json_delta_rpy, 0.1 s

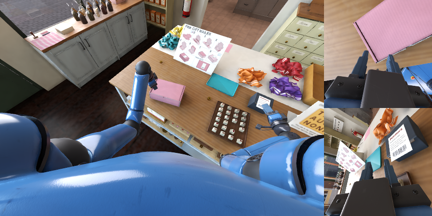R 475 -632 143, 96 -9 -28, -27 -64 -72, 30. L 603 100 153, 33 -14 -93, -81 -55 -20, 47. Base. Camera 95 5 746, 48 3 -88, 7 -100 0

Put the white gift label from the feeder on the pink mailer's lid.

{"right": {"position": {"x": 0.4, "y": -6.4, "z": 0.3}, "rotation": {"roll": 7.0, "pitch": -2.9, "yaw": -0.1}}, "left": {"position": {"x": 11.6, "y": -2.5, "z": 1.0}, "rotation": {"roll": 2.9, "pitch": 1.9, "yaw": -7.7}}}
